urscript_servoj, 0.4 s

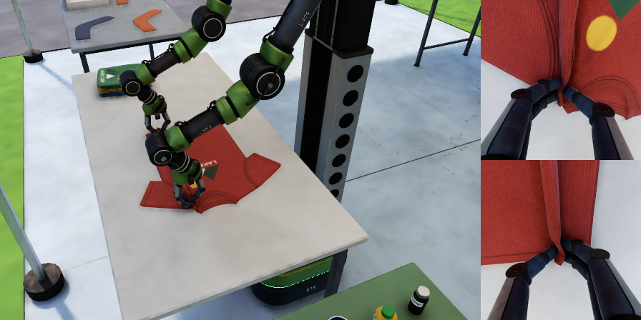R joints 1 24 42 -1 -106 -1, 501 -228 19, 1 0 -100, 100 0 1, 1, tips 0 -12 146, 12 6 147, -12 6 147. L joints -3 24 43 2 -106 3, 500 194 18, 2 0 -100, -100 -1 -2, 2, tips 0 11 146, 12 -8 147, -12 -10 147. Torso joints 779. Base. Camera 702 1105 912, -30 -72 -62, -92 38 0
servoj([0.0147, 0.4220, 0.7411, -0.0104, -1.8476, -0.0198]) # right
rq_move(253) # right
set_thumb([0.000, -0.012, 0.146]) # right
set_index([0.012, 0.006, 0.147]) # right
set_middle([-0.012, 0.006, 0.147]) # right
servoj([-0.0528, 0.4168, 0.7492, 0.0409, -1.8451, 0.0549]) # left
rq_move(250) # left
set_thumb([0.000, 0.011, 0.146]) # left
set_index([0.012, -0.008, 0.147]) # left
set_middle([-0.012, -0.010, 0.147]) # left
set_torso([0.779])
set_base([0.000, 0.000, 0.0000])

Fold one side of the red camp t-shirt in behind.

servoj([0.0149, 0.4257, 0.7246, -0.0106, -1.8380, -0.0199]) # right
rq_move(255) # right
set_thumb([0.000, 0.019, 0.126]) # right
set_index([0.012, -0.020, 0.133]) # right
set_middle([-0.012, -0.018, 0.133]) # right
servoj([-0.0531, 0.4192, 0.7365, 0.0399, -1.8399, 0.0552]) # left
rq_move(255) # left
set_thumb([0.000, -0.021, 0.126]) # left
set_index([0.012, 0.016, 0.133]) # left
set_middle([-0.012, 0.016, 0.134]) # left
set_base([0.000, 0.000, 0.0001])
